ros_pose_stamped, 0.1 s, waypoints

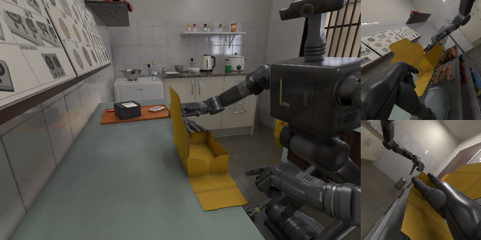R 472 -125 809, 5 62 -78, -3 78 62, 49, tips 69 88 87, 34 147 92, 6 157 97, -23 147 95, -50 124 82. L 442 260 851, 26 -54 -80, -23 77 -59, 72, tips 15 12 123, 15 -105 124, 6 -43 74, -10 -41 66, -22 -39 60. Base. Camera 745 562 1169, -29 -90 -33, -95 31 -1
right_pose: {position: {x: 0.4717, y: -0.1245, z: 0.8085}, orientation: {x: -0.004, y: 0.944, z: 0.329, w: 0.028}}
right_gripper: {position: 0.0494}
right_thumb: {thumb_x: 0.0690, thumb_y: 0.0876, thumb_z: 0.0869}
right_index: {index_x: 0.0338, index_y: 0.1467, index_z: 0.0925}
right_middle: {middle_x: 0.0058, middle_y: 0.1573, middle_z: 0.0975}
right_ring: {ring_x: -0.0230, ring_y: 0.1468, ring_z: 0.0950}
right_little: {little_x: -0.0499, little_y: 0.1239, little_z: 0.0816}
left_pose: {position: {x: 0.4419, y: 0.2595, z: 0.8508}, orientation: {x: -0.149, y: 0.937, z: -0.302, w: 0.088}}
left_gripper: {position: 0.0715}
left_thumb: {thumb_x: 0.0150, thumb_y: 0.0122, thumb_z: 0.1228}
left_index: {index_x: 0.0151, index_y: -0.1053, index_z: 0.1238}
left_middle: {middle_x: 0.0063, middle_y: -0.0433, middle_z: 0.0744}
left_ring: {ring_x: -0.0098, ring_y: -0.0406, ring_z: 0.0662}
left_little: {little_x: -0.0216, little_y: -0.0389, little_z: 0.0598}
base: {forward: 0.0000, left: 0.0000, turn_left: 0.000}

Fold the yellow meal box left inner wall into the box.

right_pose: {position: {x: 0.4719, y: -0.1254, z: 0.8021}, orientation: {x: -0.001, y: 0.946, z: 0.324, w: 0.019}}
right_gripper: {position: 0.0486}
right_thumb: {thumb_x: 0.0690, thumb_y: 0.0876, thumb_z: 0.0870}
right_index: {index_x: 0.0351, index_y: 0.1444, index_z: 0.0948}
right_middle: {middle_x: 0.0057, middle_y: 0.1574, middle_z: 0.0976}
right_ring: {ring_x: -0.0234, ring_y: 0.1477, ring_z: 0.0932}
right_little: {little_x: -0.0503, little_y: 0.1209, little_z: 0.0856}
left_pose: {position: {x: 0.4488, y: 0.2804, z: 0.8420}, orientation: {x: -0.176, y: 0.931, z: -0.304, w: 0.097}}
left_gripper: {position: 0.0716}
left_thumb: {thumb_x: 0.0151, thumb_y: 0.0122, thumb_z: 0.1228}
left_index: {index_x: 0.0151, index_y: -0.1056, index_z: 0.1240}
left_middle: {middle_x: 0.0063, middle_y: -0.0433, middle_z: 0.0748}
left_ring: {ring_x: -0.0100, ring_y: -0.0399, ring_z: 0.0653}
left_little: {little_x: -0.0214, little_y: -0.0390, little_z: 0.0598}
base: {forward: -0.0002, left: 0.0010, turn_left: 0.000}
